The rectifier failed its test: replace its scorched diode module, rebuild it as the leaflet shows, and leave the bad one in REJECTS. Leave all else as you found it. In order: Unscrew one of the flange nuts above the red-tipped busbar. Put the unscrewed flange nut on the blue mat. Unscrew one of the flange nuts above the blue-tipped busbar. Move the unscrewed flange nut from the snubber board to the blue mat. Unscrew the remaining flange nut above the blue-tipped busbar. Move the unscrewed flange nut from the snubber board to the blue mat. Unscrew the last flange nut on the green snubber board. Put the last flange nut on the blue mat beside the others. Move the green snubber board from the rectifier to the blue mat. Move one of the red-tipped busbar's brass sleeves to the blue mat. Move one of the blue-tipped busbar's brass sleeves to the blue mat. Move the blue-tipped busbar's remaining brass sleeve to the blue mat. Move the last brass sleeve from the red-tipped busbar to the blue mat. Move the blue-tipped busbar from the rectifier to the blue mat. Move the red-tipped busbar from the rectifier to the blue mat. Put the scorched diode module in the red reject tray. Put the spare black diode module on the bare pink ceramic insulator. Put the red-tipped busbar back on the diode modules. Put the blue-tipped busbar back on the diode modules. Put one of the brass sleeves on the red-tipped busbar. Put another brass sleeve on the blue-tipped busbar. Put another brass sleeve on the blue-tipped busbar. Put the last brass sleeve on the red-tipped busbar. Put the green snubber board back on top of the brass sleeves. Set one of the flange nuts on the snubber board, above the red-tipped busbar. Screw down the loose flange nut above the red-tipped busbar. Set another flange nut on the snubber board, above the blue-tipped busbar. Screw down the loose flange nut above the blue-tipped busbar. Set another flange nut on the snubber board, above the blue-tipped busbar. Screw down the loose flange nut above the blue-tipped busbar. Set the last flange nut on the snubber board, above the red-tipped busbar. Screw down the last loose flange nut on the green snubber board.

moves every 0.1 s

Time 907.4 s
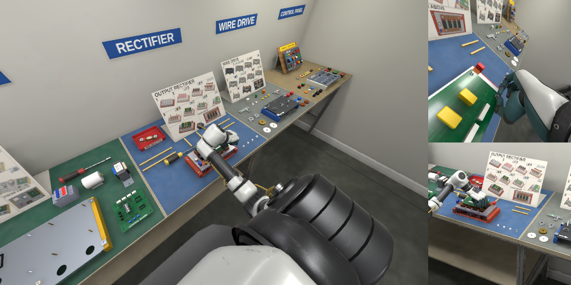C547 R519653386506600507563491577000t515536606i520556609m507545565r490542558l478542553e540628297 E460548

Rt501495501i502504500m500500501
Rt501494500i501505500
Ri501503500
Rt501500500i499504500m500499503r500499502l500500502
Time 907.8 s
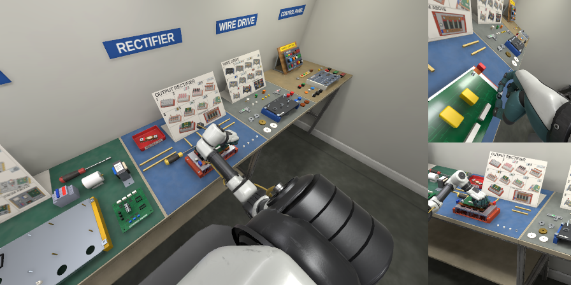C547 R518653386505600507563491577007t516530606i523561609m506545566r490542558l478541553e540628297 E460548

Ri498502499m500499505r500499505
R500498499500493500500t501501500i497501499m500500506r500500504l501498503
R500497500500471500500i497500500m500500505r500500503l500499503
R501496501500451500500t501500500i498500500r500500502
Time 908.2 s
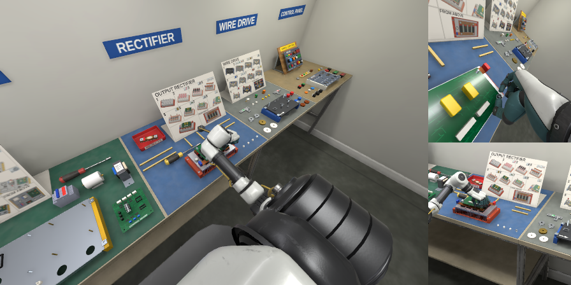C547 R519653387504600508540491591006t517532606i519562608m506544573r490541563l478540556e547628295 E460548

R501496501500442500500r500500502l500500502
R499496500500441500500m500500501r500500502
R498497499500445501500l501500501
R497498499500449501500r500499501l501500501
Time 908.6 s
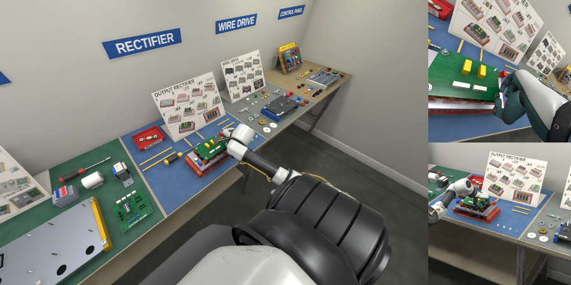C547 R518653387498600508462492592006t518532607i518562608m506544574r490541565l478540558e579612299 E460548

R496498500500456501500r500499501
R497498501500464501500l500499501
R498498501499468501500
R499499501499469500500
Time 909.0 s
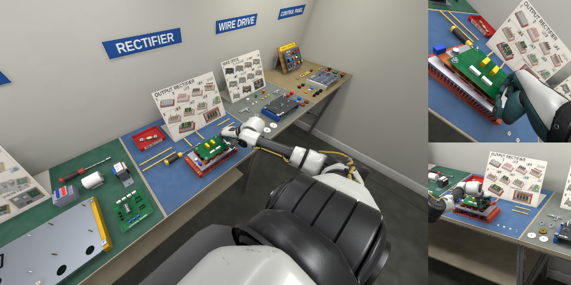C547 R517653387494600505421492561006t518532607i518562608m506544574r490540566l478539559e590595308 E460548

R499499501500469500500
R498499500500469501500
R498498499500468501500
R497499499500470501500
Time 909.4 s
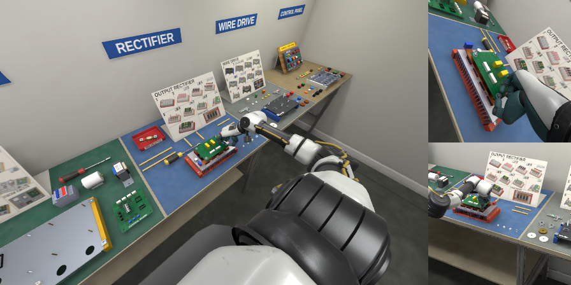C547 R517653387492600502402492520006t518532607i518562608m506544574r490540566l478539559e585593315 E460548

R497499499500481500500
R498498498499492500500
R500498498
hold
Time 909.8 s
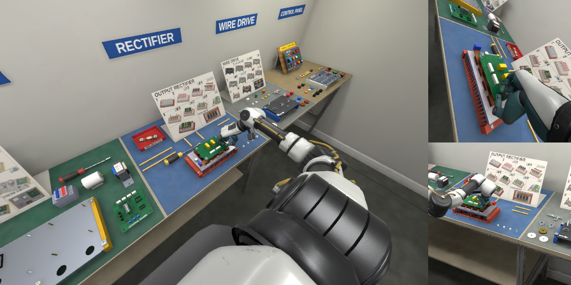C547 R516653387491600501401491509006t518532607i518562608m506544574r490540566l478539559e581596317 E460548

Rt500505500i500495500
hold
Ri500495500
Rt500498500i501495500
